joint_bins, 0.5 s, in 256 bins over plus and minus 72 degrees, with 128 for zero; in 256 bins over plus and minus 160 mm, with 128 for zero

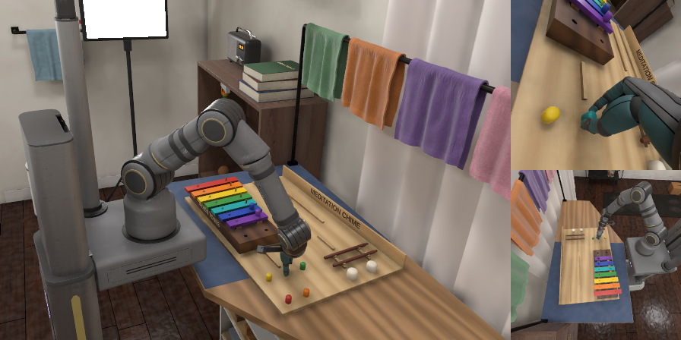R joints 53 42 6 109 46 47 -139, 369 -188 29, 0 0 -100, 60 80 0, 5, tips 13 27 105, 13 52 106, 5 37 62. Torso joints 580. Base. Camera -250 -1035 838, 46 77 -44, 87 -49 4

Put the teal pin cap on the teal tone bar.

127 123 128 129 126 131 130 0 129 136 126 129 122 127 129 128 124 128 128 128 128
